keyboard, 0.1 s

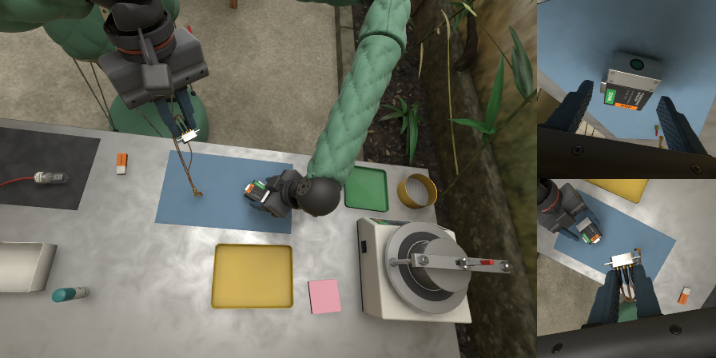R -84 360 217, 16 96 -22, -81 0 -59, 17. L 80 655 203, -43 86 26, -52 0 -86, 72. Camera 693, 13 93 34, 99 -14 0

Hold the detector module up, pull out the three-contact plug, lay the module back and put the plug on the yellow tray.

R> d9 f11 s14 x17 L> d5 r13
